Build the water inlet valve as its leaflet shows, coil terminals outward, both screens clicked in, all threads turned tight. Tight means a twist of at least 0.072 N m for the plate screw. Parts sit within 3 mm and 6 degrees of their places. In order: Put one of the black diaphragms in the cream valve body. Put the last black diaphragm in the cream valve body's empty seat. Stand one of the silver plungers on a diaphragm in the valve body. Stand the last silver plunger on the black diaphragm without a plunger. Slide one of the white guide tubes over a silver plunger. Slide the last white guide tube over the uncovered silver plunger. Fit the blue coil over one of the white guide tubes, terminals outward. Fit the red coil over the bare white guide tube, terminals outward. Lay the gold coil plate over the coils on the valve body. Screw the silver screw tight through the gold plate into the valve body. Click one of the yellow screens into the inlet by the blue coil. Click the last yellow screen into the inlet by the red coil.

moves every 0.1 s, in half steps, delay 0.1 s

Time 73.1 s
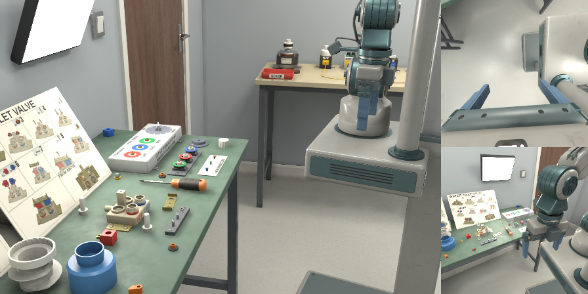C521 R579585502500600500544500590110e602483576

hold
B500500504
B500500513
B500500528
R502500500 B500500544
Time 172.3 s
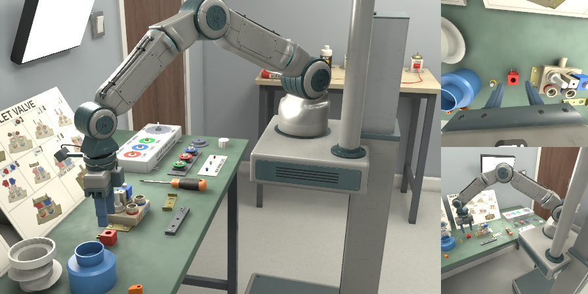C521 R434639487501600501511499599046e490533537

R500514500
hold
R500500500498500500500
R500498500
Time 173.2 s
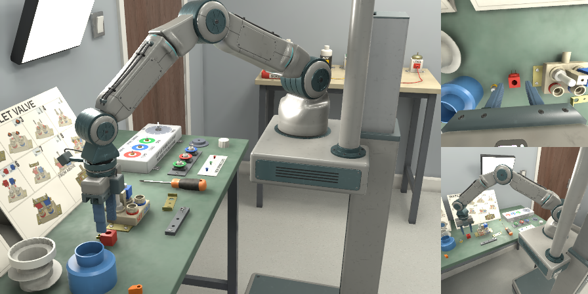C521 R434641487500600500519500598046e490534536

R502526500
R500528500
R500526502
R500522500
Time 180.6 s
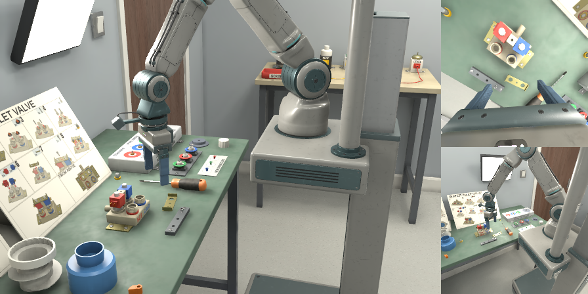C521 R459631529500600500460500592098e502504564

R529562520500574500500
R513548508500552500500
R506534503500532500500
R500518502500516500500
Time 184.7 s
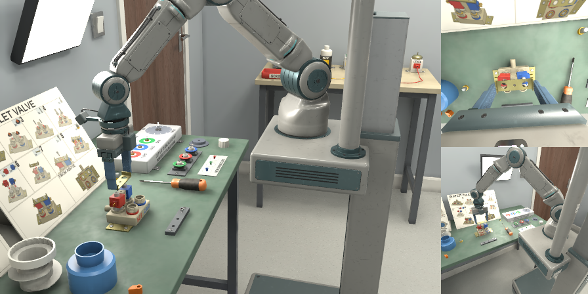C521 R436629518501600501523499597079e495515553

R500500500498500500500
hold
R500500500
hold
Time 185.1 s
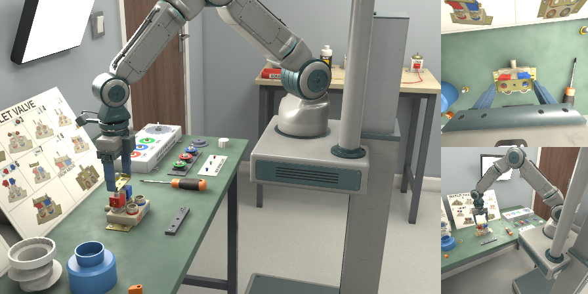C521 R436629518500600500524500597079e494515554

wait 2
R502504500
R504508499
R502510500
R500510500
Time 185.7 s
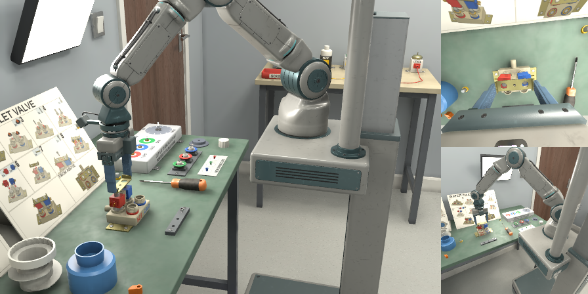C521 R436630517500600500524500597079e494515553

R500512500
R502514500
R502512502
R500510502
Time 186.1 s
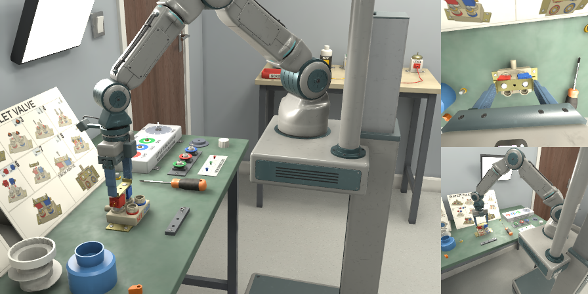C521 R436633517500600500524500597079e493516553

hold
hold
hold
hold
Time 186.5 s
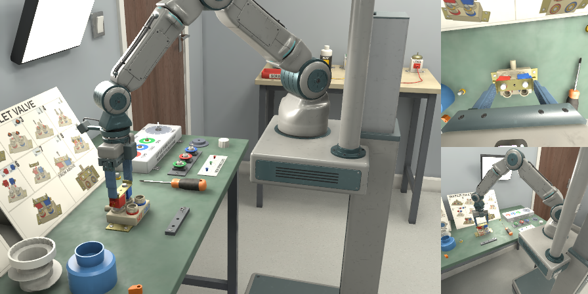C521 R436634518500600500524500597079e493517553

R500500500500500500515
hold
hold
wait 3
R500486500500506500500
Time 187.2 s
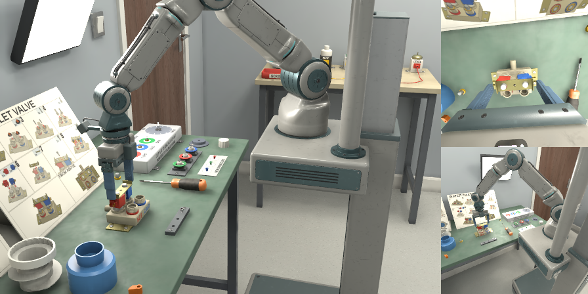C521 R436634518500600500524500597094e493517553

R500474500500518500500
R500470502500538500500
R503480506502556500500
R503486510502574500500
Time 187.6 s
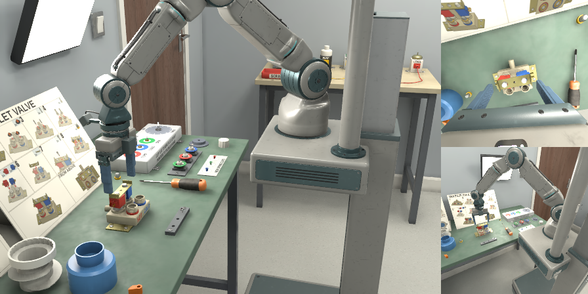C521 R436630518500600500541500591094e495515552

R504488512500584500460
R504492516500590500460
R502496518500592500464
R504500516502592500500
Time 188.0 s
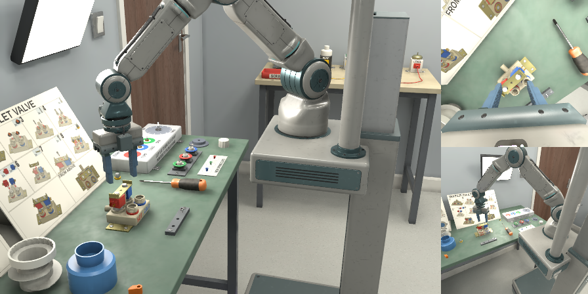C521 R437628520500600500584500554053e499513549

R504504514500590500500
R503508510500582500500
R501510510500572500500
R501512506502550500500
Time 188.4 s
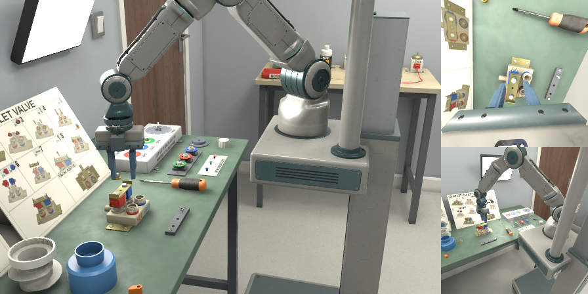C521 R438628523500600500600500497037e502513545

R500512502502530500500
R500510500500514500500
R500504500
hold
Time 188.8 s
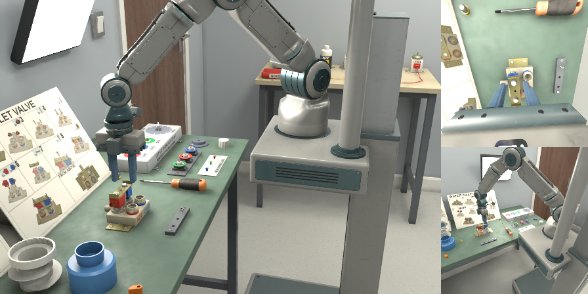C521 R438631523500600500597500477037e502514542

hold
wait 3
R500508500
R500516500
R500526500
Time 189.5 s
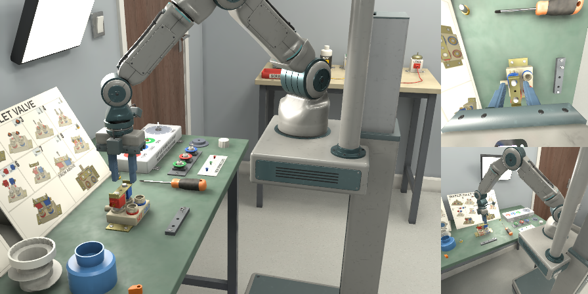C521 R438631523500600500597500477037e502514542

R500528500
R500526500
R500518500
R500508500
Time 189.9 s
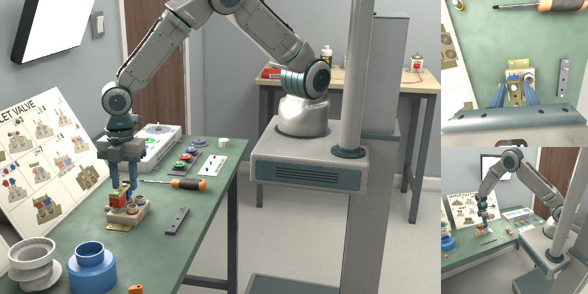C521 R438636523500600500597500477037e500517541

R500502502
hold
R500500502500500500488
R500500500
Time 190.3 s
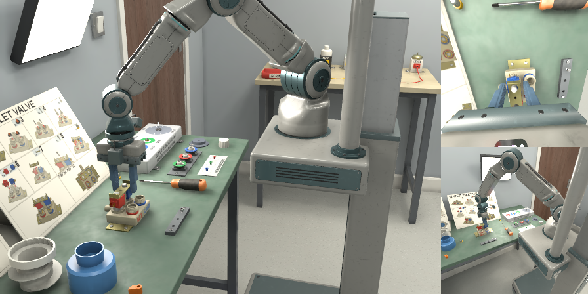C521 R437637523500600500597500477037e499518541

hold
hold
R500500500500500500517
hold
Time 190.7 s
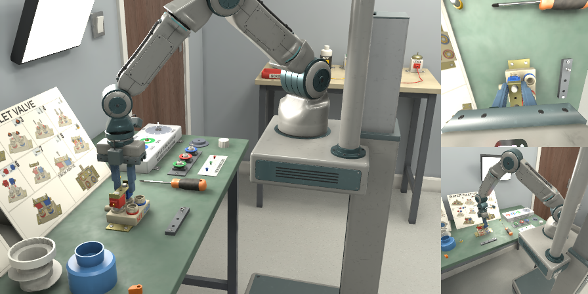C521 R437637523500600500597500477028e499518541

hold
hold
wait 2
R500478500
R500458498
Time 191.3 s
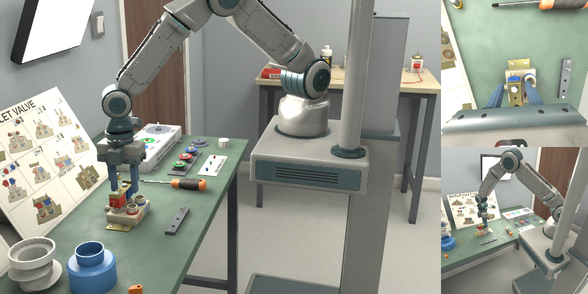C521 R437637523500600500597500477045e499518541

R496446484
R493452467
R487474447
R486496443500500500492
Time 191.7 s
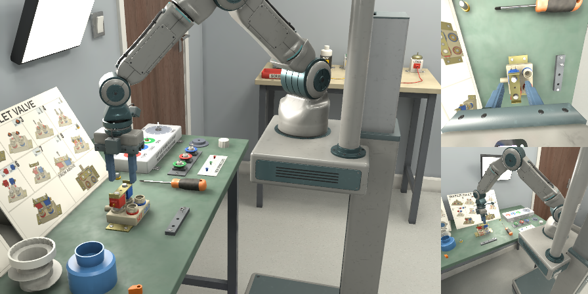C521 R437629520500600500597500477045e503514541

R490516459
R495520480
R499514496
hold
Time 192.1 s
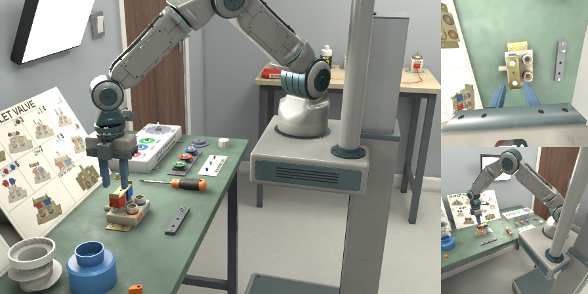C521 R435630512500600500597500477037e502519537

hold
R500500500
hold
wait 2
R500508500
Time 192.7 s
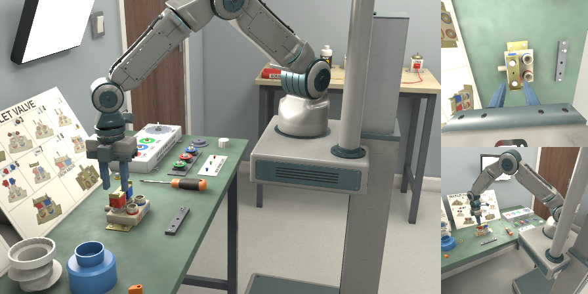C521 R435631512500600500597500477037e501519537

R500516500
R500526500
R500528500
R502526500
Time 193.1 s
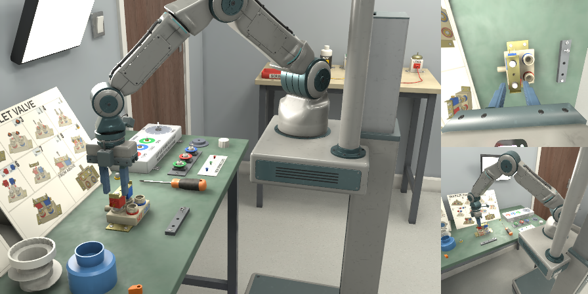C521 R435634512500600500597500477037e500520536

R500518500
R500508502
hold
hold
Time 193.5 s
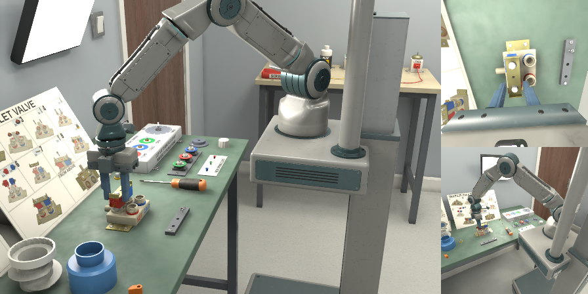C521 R435637512500600500597500477037e499523535

R500500500500500500488
hold
hold
hold
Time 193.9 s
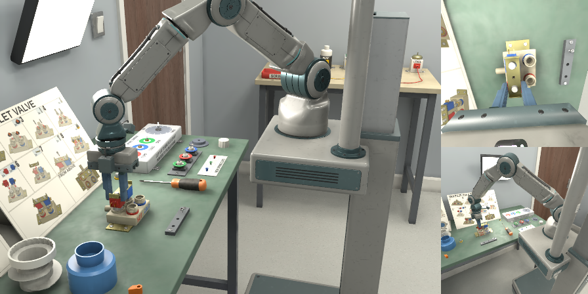C521 R435637512500600500597500477028e499523535

R500500500500500500517
hold
hold
hold
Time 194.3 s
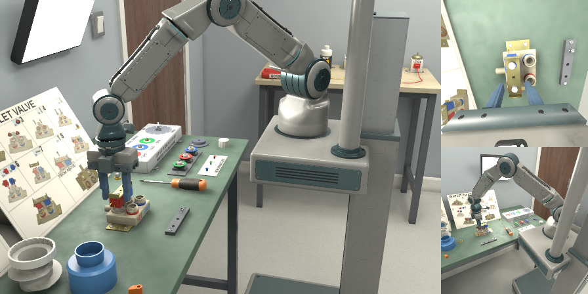C521 R435637512500600500597500477045e499523535

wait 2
R500478500
R500460502500498500500
R500456502500486500500
R504472501500472500500
R506482499500458500500
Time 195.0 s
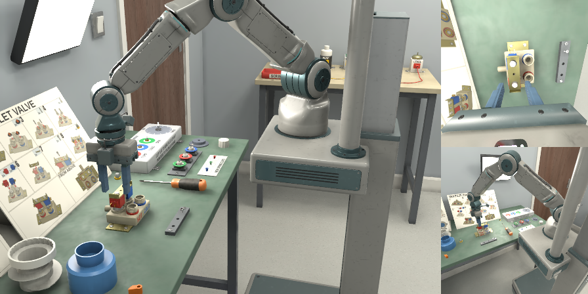C521 R435632512500600500598500480045e501520537

R508486501500450500482
R512490502500442500500
R517492504500438500500
R523494503500434500500
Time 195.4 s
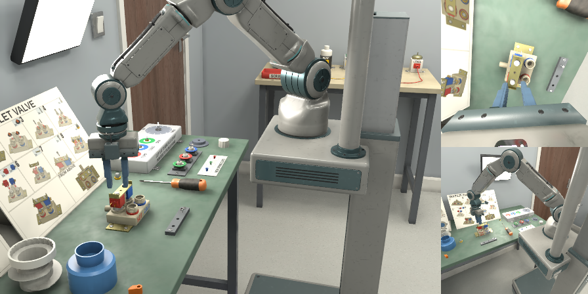C521 R436629512500600500599500513027e501517540

R527496504500430500500
R529498506500426500500
R531500506500422500500
R533502506500418500500
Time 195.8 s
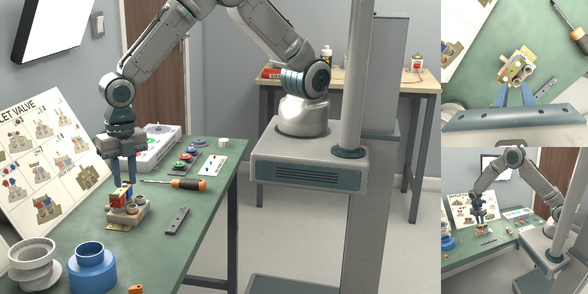C521 R441628513500600500581500558027e502513544

R533504506500416500500
R533506508500414498500
R533506506500412498500
R533508506500410500500
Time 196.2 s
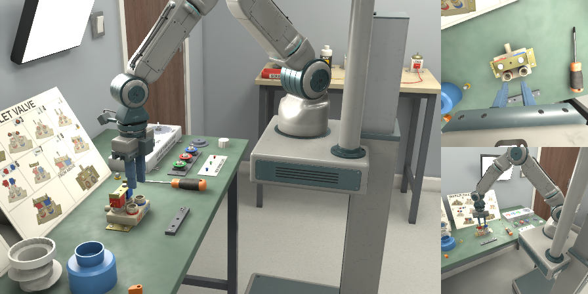C521 R448629514500600501536500593027e502510550

R533508506500408500500
R533508506500408500500
R531510508500408498500
R533512508500408498500
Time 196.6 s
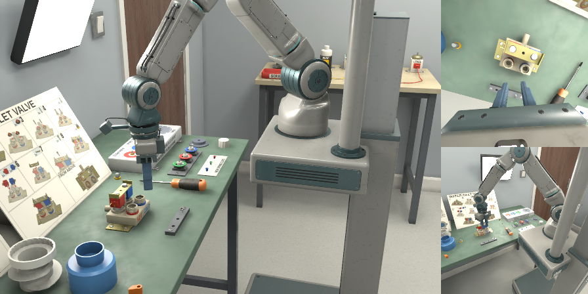C521 R454630515500600501474499597027e501508555

R531512506500408500500
R531512506498408500500e486500530
R531512506500408500500e484502530
R529512506500410500500e485504526
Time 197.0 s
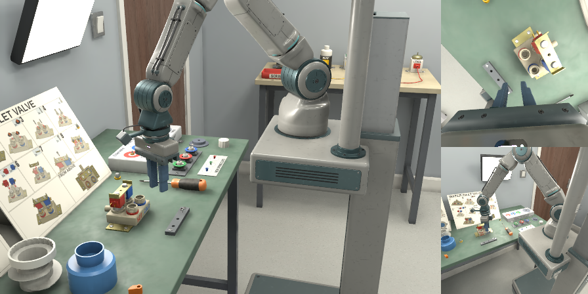C521 R461633516500600500421500562027e499508560

R527512504500412500500
R525512505500414498500
R523512505500416498500
R521512505500420500500
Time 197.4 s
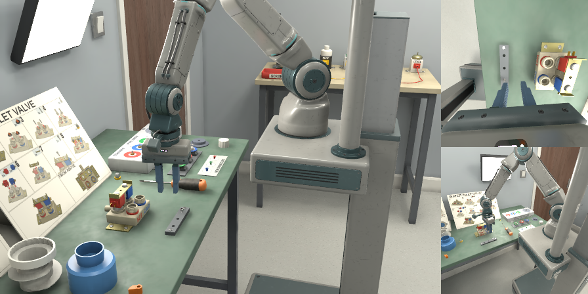C521 R467635516500600500400500504027e496509565

R521512503500424500500
R519512503500428500500
R515512504500430500500
R514510502500434500500
